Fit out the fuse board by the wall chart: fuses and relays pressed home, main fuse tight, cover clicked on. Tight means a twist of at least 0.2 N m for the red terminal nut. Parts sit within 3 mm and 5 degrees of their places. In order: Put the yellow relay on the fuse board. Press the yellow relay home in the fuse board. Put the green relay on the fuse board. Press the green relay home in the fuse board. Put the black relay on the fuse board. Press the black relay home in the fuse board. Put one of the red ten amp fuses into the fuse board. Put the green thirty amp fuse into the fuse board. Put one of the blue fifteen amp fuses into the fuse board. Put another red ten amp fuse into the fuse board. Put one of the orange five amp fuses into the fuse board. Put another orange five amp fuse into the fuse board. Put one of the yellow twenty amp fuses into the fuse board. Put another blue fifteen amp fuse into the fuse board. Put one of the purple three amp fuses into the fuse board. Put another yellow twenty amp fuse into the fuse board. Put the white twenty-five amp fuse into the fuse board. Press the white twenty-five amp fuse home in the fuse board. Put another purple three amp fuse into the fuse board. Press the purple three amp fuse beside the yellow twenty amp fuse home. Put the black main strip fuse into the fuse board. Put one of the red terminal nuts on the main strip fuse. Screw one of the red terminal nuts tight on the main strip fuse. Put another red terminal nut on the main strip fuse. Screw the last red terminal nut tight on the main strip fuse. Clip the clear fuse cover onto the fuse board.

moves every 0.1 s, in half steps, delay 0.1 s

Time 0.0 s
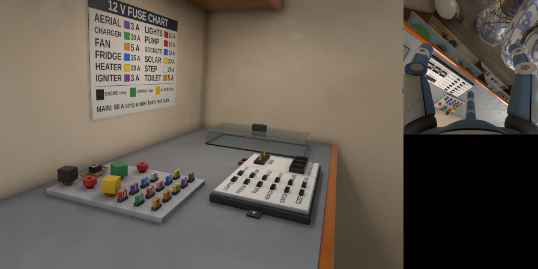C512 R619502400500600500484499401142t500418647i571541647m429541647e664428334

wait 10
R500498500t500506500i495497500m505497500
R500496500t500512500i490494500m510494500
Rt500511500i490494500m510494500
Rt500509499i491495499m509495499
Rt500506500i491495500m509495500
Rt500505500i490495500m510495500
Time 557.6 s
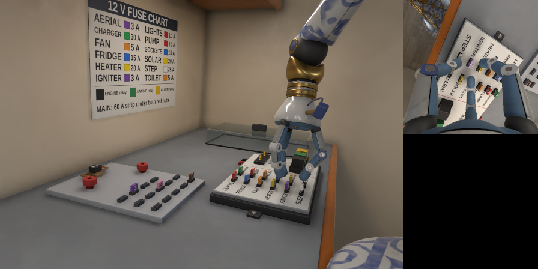C512 R547545392487596474409499541038t500473646i523513647m477514646e578433351

R487504475
R490508481
R496510491
R499514496
R500514500
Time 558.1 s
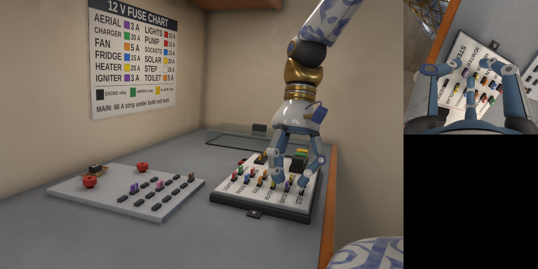C512 R545547387487596474409499541038t500473646i523513647m477514646e578432349

R500512500
R500508500
Rm500500501
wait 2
R500498502
R501498506m500501500
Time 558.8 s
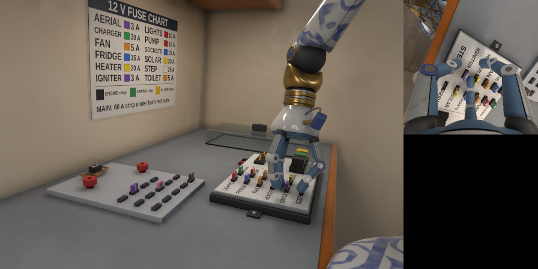C512 R545550387487596474409499541038t500473646i523513647m476513647e577432351

R503498507
R503500507
R503500507
R505500507t500501500
R507500508
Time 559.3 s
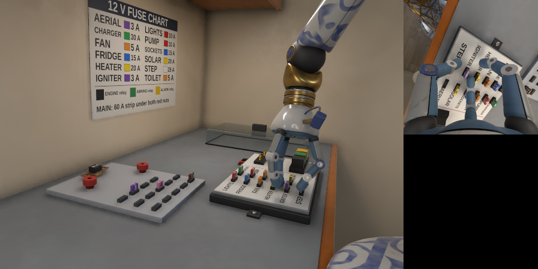C512 R545549388487596473409499541038t500473646i523513647m476514647e577433352

R506500509
R506500511
R505500513
Rt500499501
hold
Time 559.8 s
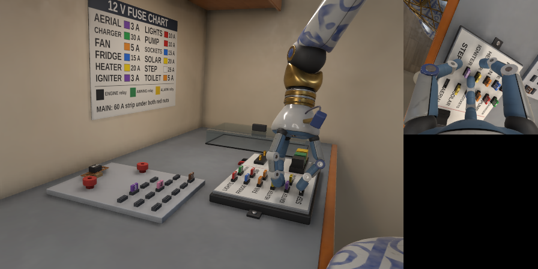C512 R545549389487595473409499542038t500474646i523513647m476514647e577433352

hold
Rt500499500
hold
hold
hold
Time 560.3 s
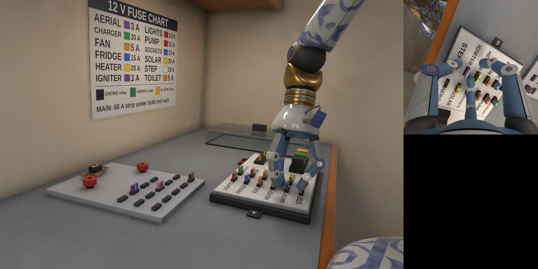C512 R545549389487595473409500542038t500474647i523513647m476514647e577433352

R507500514t500498500
R509500516
R508500518
R508500520
R510502521
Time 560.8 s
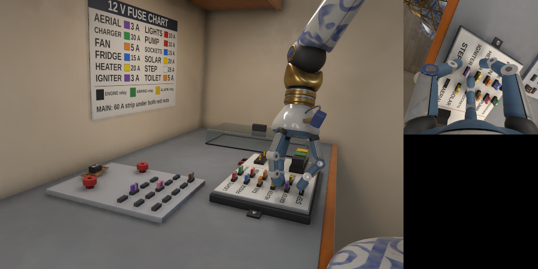C512 R546549389487595473409500542038t500473647i523513647m476514647e577433352

R511502523
hold
R513500525t500498500
R513502527
R514502530
hold
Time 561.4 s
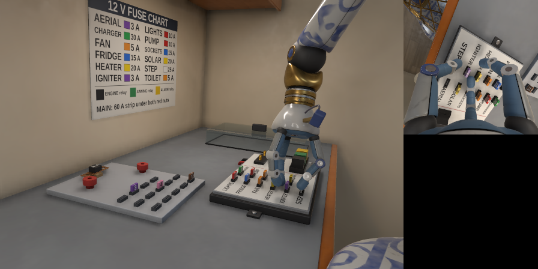C512 R546549389487595472410500543038t500473646i523513647m476514647e577433353

R516502532
R515502534
R517502534
R517502534
hold
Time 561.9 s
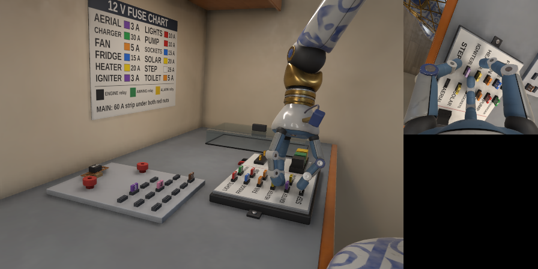C512 R546549389486595472410500544038t500473647i523513647m476514647e577434354

hold
hold
hold
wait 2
Rt500497501
hold
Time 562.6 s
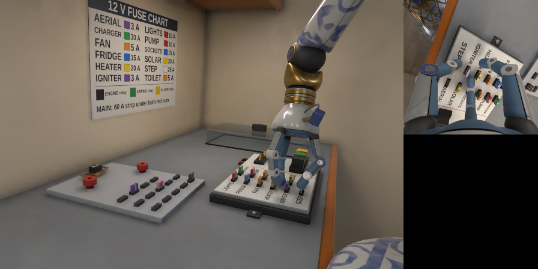C512 R546549389487595472410501544038t500473646i523513647m476514647e577434354

hold
hold
hold
hold
hold
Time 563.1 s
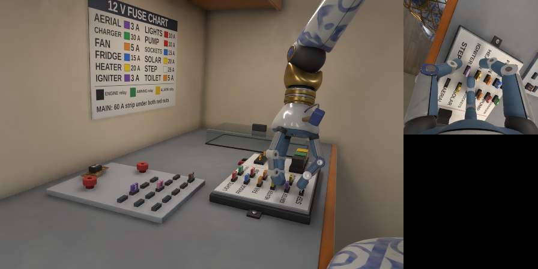C512 R546549389487595472410501544038t500473647i523513647m476514647e577434354

hold
hold
hold
hold
hold
hold
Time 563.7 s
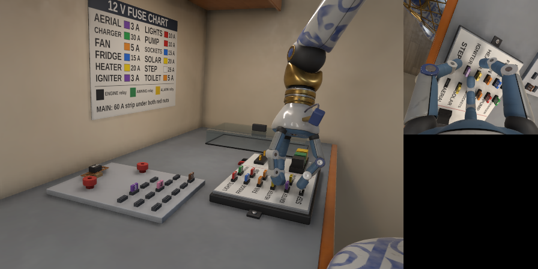C512 R546549389487595472410501544038t500473647i523513647m476514647e577434354

hold
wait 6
Rt500497501
hold
hold
hold
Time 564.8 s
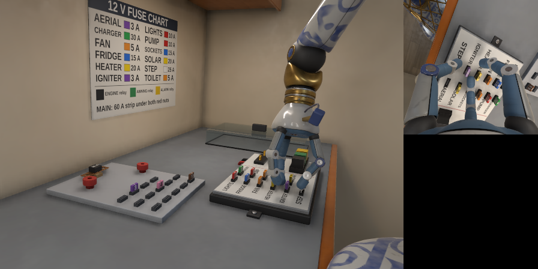C512 R546549389487595472410501544038t500473647i523513647m476514647e577434354

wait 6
Rt500497500
hold
hold
hold
hold
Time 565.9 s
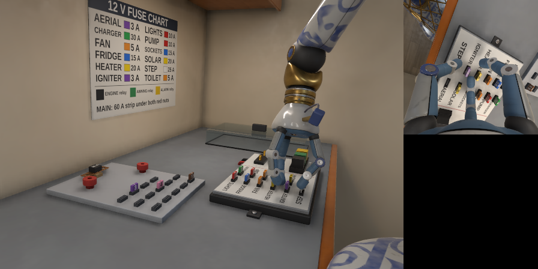C512 R546549389487595472410501544038t500473646i523513647m476514647e577434354

hold
hold
Rt500496501
hold
hold
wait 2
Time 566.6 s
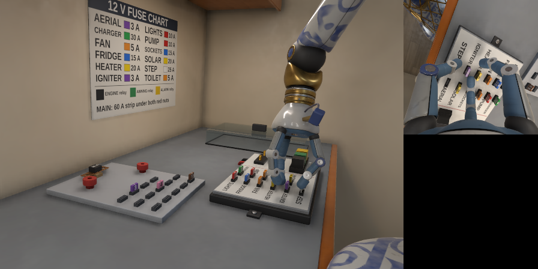C512 R546549389487595471410501544038t500473647i523513647m476514647e577434354

hold
hold
hold
Rt500497501
hold
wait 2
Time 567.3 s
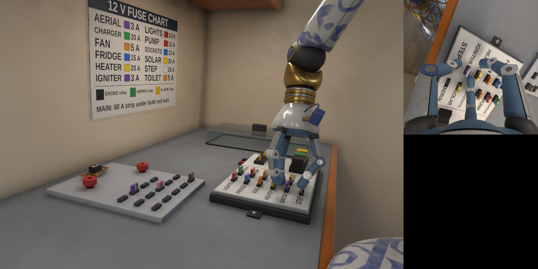C512 R546549389487595471410501544038t500473647i523513647m476514647e577434354

hold
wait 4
Rt500497500
hold
hold
hold
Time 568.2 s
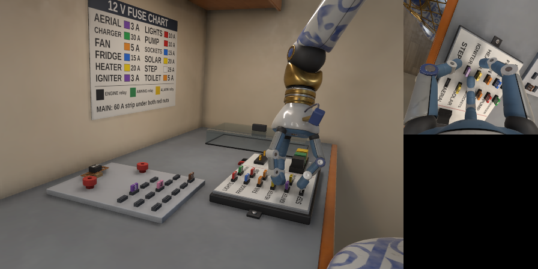C512 R546549389487595471410501544038t500473646i523513647m476514647e577434354

Rt500497501
hold
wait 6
Rt500496502
hold
hold
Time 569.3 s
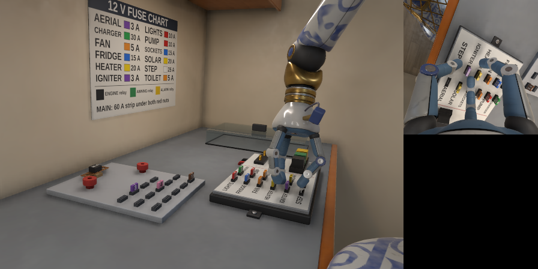C512 R546548389487595471410501544038t500474646i523513647m476514647e577434354

Rt500495502
hold
hold
hold
hold
Rt500494501
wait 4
Rt500494502
hold
hold
hold
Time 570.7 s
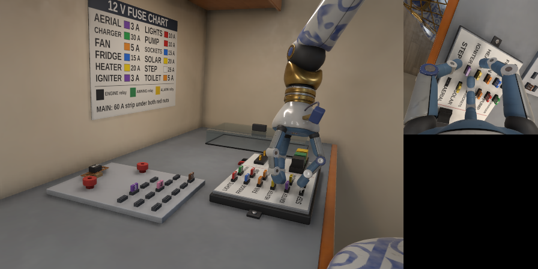C512 R546548389487595471410501544038t500473646i523513647m476514647e577434354

hold
hold
hold
hold
Rt500494503
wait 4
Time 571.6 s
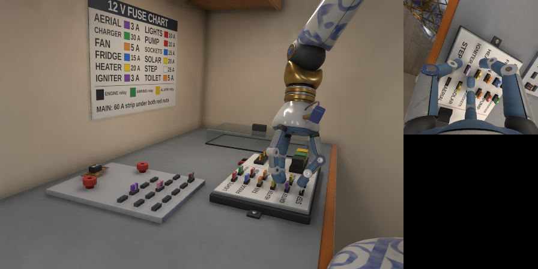C512 R546548389487595471410501544038t500474647i523513647m476514647e577433354

hold
hold
Rt500493502
hold
Rt500493501
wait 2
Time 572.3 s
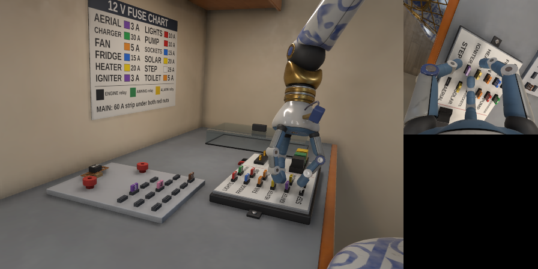C512 R546548389487595471410501544038t500473646i523513647m476514647e577434354

Rt500494502
hold
hold
hold
hold
hold
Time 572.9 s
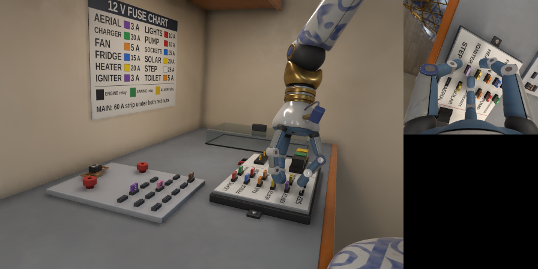C512 R546548389487595471410501544038t500474646i523513647m476514647e577434354

hold
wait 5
Rt500493503
hold
hold
hold
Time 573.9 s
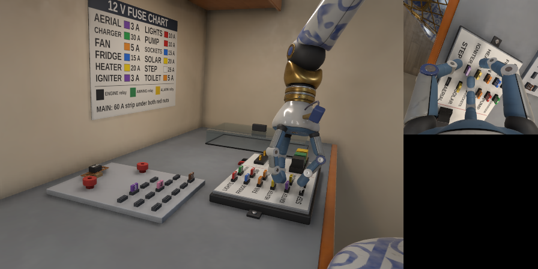C512 R546548389487595471410501544038t500474646i523513647m476514647e577433354

hold
hold
hold
hold
hold
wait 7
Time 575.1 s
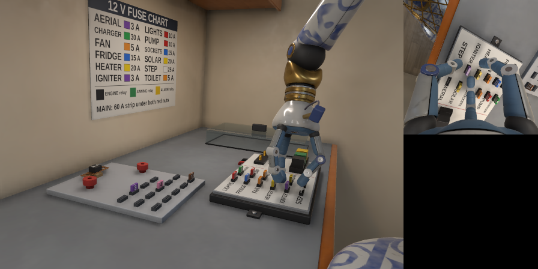C512 R546548389487595471410501544038t500474646i523513647m476514647e577433354

Rt500493502
hold
hold
hold
hold
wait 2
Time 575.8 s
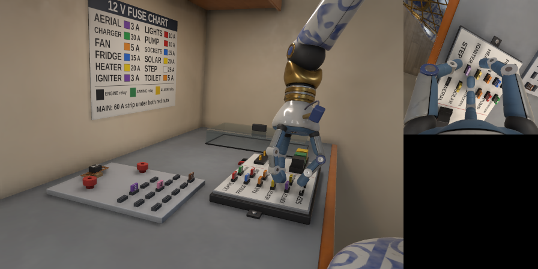C512 R546548389487595471410502544038t500474646i523513647m476514647e577434354

hold
hold
hold
hold
hold
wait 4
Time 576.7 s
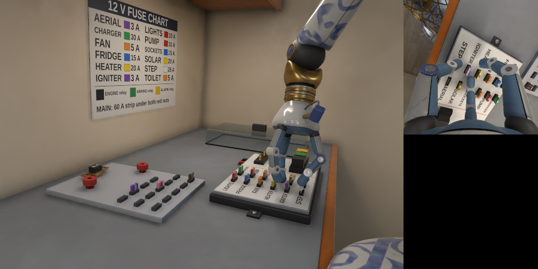C512 R546548389487595471410502544038t500474646i523513647m476514647e577433354

hold
hold
Rt500493503
hold
hold
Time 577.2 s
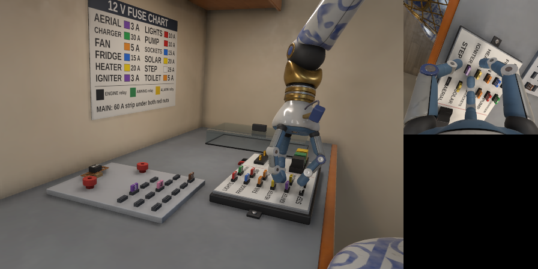C512 R546547389487595471410502544037t500474646i523513647m476514647e577433354

hold
hold
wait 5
Rt500492502
hold
hold
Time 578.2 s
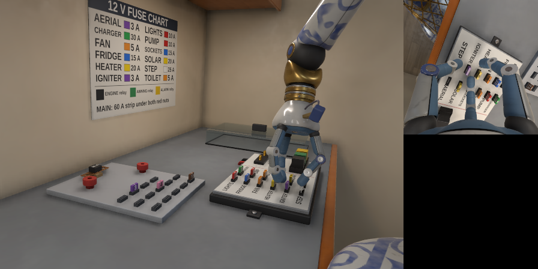C512 R546547389487595471410502544038t500474646i523513647m476514647e577433354

hold
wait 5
Rt500493503
hold
hold
hold
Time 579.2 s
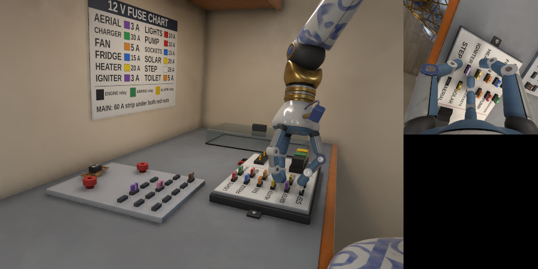C512 R546547389487595471410502544037t500474646i523513647m476514647e577433354

hold
hold
hold
hold
hold
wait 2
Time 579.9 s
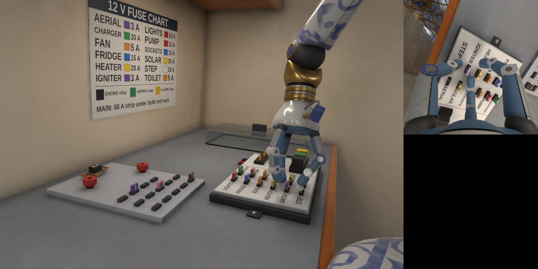C512 R546547389487595471410502544037t500474646i523513647m476514647e577433354

hold
hold
hold
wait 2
Rt500492503
hold
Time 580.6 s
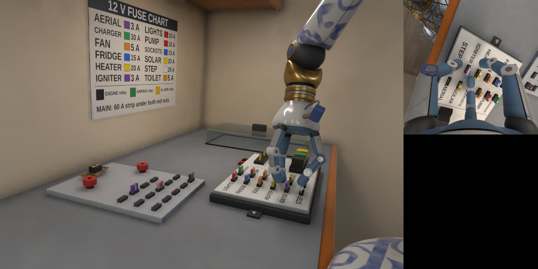C512 R546547390487595471410502544037t500474646i523513647m476514647e577433354

Rt500492502
hold
hold
hold
hold
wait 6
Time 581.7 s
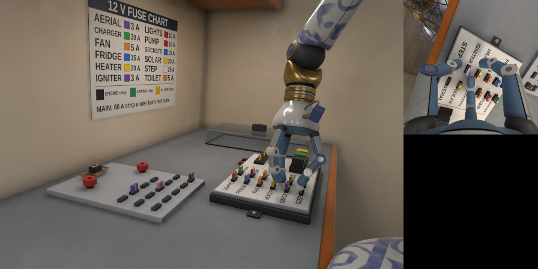C512 R546548390487595471410502544038t500474646i523513647m476514647e577433354

hold
Rt500492503
hold
Rt500493503
hold
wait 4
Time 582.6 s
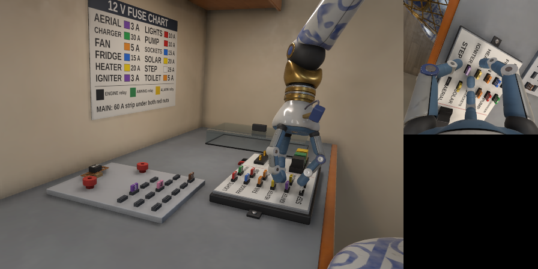C512 R546547389487595471410502544037t500474646i523513647m476514647e577433354

hold
hold
hold
hold
Rt500492503
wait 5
Rt500492502
hold
hold
hold
hold
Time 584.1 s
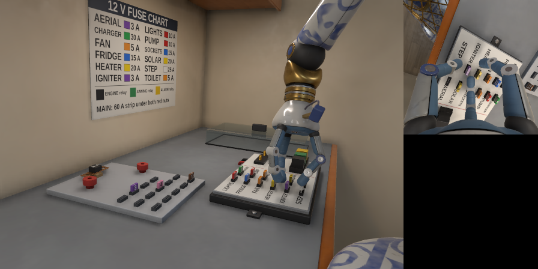C512 R546548390487595471410502544038t500474646i523513647m476514647e577434354

hold
hold
hold
Rt500493503
hold
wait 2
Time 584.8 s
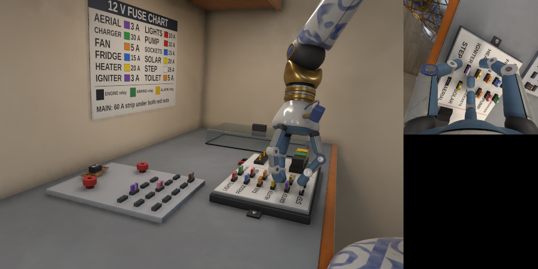C512 R546547389487595471410502544038t500474646i523513647m476514647e577433354

hold
hold
hold
hold
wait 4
Rt500492502
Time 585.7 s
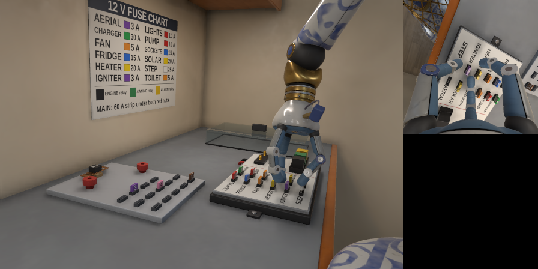C512 R546547389487595471410502544037t500474646i523513647m476514647e577433354

hold
hold
hold
hold
hold
hold
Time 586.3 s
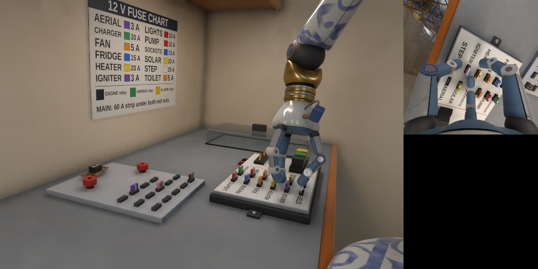C512 R546548390487595471410502544038t500473646i523513647m476514647e577434354

Rt500493503
hold
hold
hold
hold
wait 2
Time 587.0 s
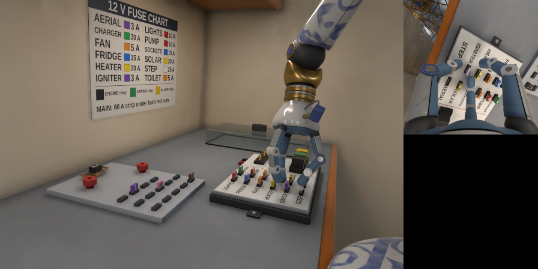C512 R546547389487595471410502544037t500474646i523513647m476514647e577433354

hold
hold
hold
hold
hold
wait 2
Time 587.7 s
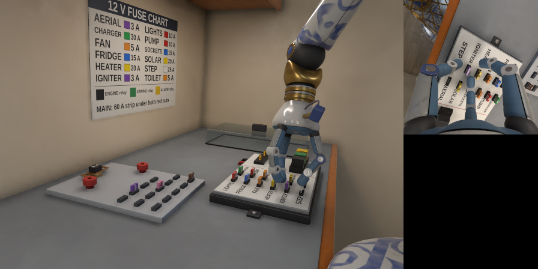C512 R546547390487595471410502544037t500474646i523513647m476514647e577434354

hold
hold
hold
hold
hold
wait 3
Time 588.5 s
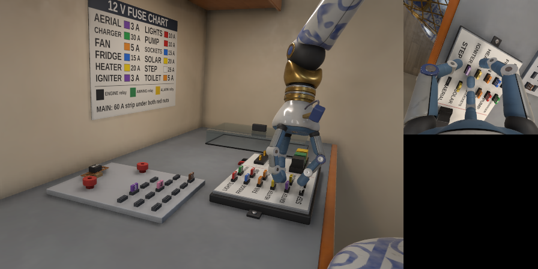C512 R546547389487595471410502544037t500474646i523513647m476514647e577433354

Rt500492502
hold
hold
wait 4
Rt500493503
hold
